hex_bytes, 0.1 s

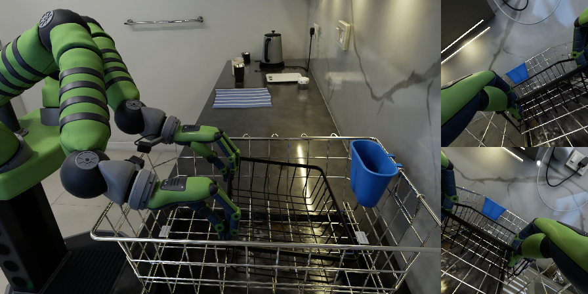R -13 394 414, 50 87 -1, 86 -50 -4, 0, tips 14 32 146, 23 43 144, 6 41 143. L -3 394 599, 51 86 -8, -86 51 4, 0, tips 15 -33 146, 22 -45 143, 6 -41 143. Camera 574, -2 47 88, 100 5 0

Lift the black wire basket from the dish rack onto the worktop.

80C82B7B07F480D80AFFF80980F8007FB7F37F38037F07F08007D57AF81E7F180BFFF8007E67F380080B7F3800800800
